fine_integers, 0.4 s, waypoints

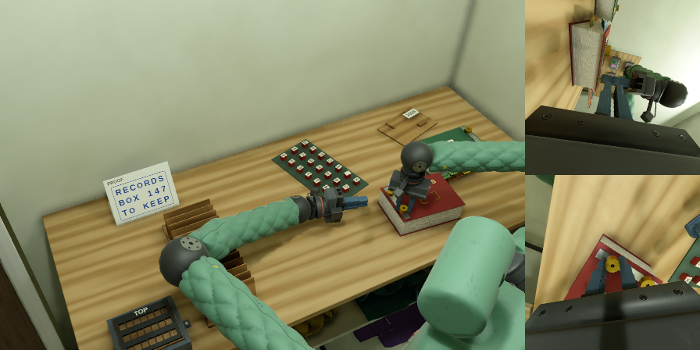R 474 -441 93, 0 0 -100, 92 40 0, 23. L 569 -362 103, -56 -83 0, 1 0 100, 7. Base. Camera -101 680 1388, 52 -49 -70, -68 -73 -1
47403,-44114,9270,-17242,-26256,-57,2306,56914,-36175,10266,15204,-4573,-4710,667,0,0,0

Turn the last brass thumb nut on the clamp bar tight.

47416,-44170,9292,-26623,-16664,-45,8,56922,-36186,10255,15206,-4575,-4709,834,-3,-2,1
